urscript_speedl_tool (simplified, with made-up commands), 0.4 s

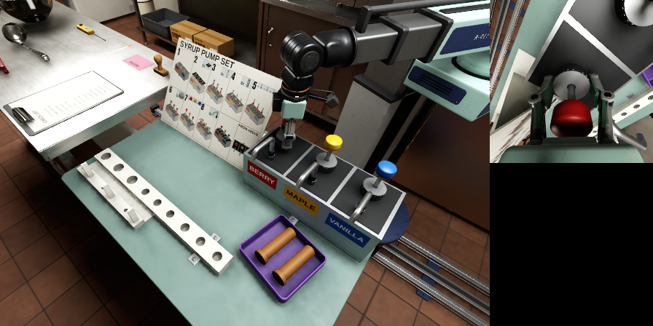R 121 476 523, 0 100 0, -3 0 -100, 51. Base. Camera 634, 1 75 66, 100 -2 0

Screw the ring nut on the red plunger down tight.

speedl(in_tool([0.000, 0.000, 0.001, 0.00, 0.00, 2.17]), a=5)
rq_move(148)
set_base([0.000, 0.000, 0.000])
